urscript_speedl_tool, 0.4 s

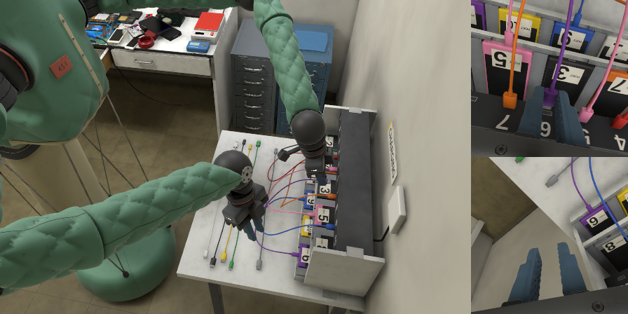R 25 842 475, 24 95 -19, 63 0 78, 21. L 225 879 665, 30 95 -6, 20 -1 98, 15. Base. Camera 1080, -2 76 65, 100 3 0

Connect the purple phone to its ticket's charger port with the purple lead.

speedl(in_tool([0.015, -0.043, -0.005, 0.08, 0.00, 0.28]), a=5) # right
rq_move(207) # right
speedl(in_tool([-0.004, 0.000, 0.014, 0.00, 0.00, 0.00]), a=5) # left
rq_move(255) # left
set_base([0.000, 0.000, 0.000])
